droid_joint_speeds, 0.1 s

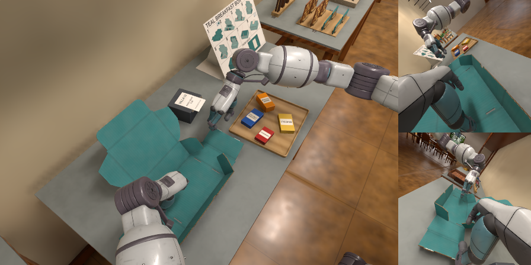R joints 91 31 -62 80 101 -71 -53, 781 -25 124, -1 13 -99, -2 99 13, 32, tips 24 22 136, 24 95 139, 9 54 93. L joints 74 59 -49 97 98 -68 -59, 706 298 84, 11 -1 -99, -14 99 -2, 58, tips 22 -5 154, 22 -111 155, 8 -54 92. Torso joints 444. Base. Camera 375 533 942, 42 -45 -79, -73 -68 1

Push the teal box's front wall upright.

[0.14, 0.11, -0.19, 0.55, -0.52, 0.15, 1.20, 0.71, 0.015, -0.002, 0.001, 0.005, -0.007, -0.009, 0.000, 0.000, 0.000, -0.17, 0.25, 0.21, -0.09, 0.48, -0.15, -0.32, 0.53, 0.002, -0.024, -0.007, 0.001, 0.028, -0.006, 0.000, 0.000, 0.000, 0.000, 0.000, 0.000, 0.00]
